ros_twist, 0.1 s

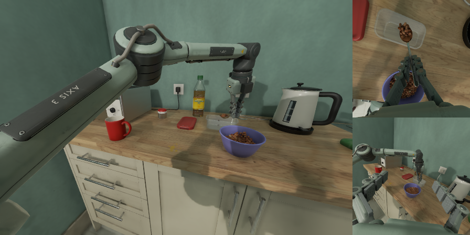R 362 -223 1235, 76 64 -7, 64 -76 -6, 116. L 709 -73 1029, 32 -7 -94, 44 -87 21, 8. Head 17 20. Camera 157 28 1188, 90 28 -34, 30 -95 0

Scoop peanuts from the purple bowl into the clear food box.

right_twist: {linear: {x: 0.000, y: 0.000, z: 0.000}, angular: {x: 0.00, y: 0.00, z: 0.00}}
right_gripper: {position: 0.116}
left_twist: {linear: {x: 0.030, y: 0.008, z: 0.018}, angular: {x: -0.55, y: 0.30, z: 0.28}}
left_gripper: {position: 0.000}
head: {pan: 0.00, tilt: 0.00}
